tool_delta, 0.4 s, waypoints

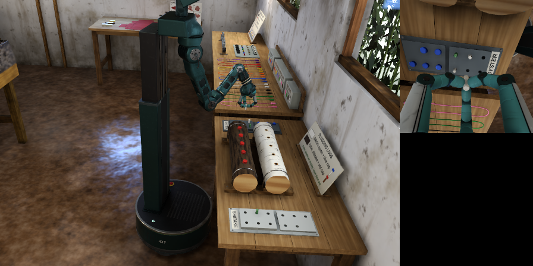R 326 913 1852, 1 100 1, -91 0 41, 7, tips 0 -12 135, 10 6 135, -10 6 136. Base. Camera 1063, 2 51 86, 100 -5 0

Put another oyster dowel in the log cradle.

R617414472500501520493t500505497i493496495m507495495 B500500500
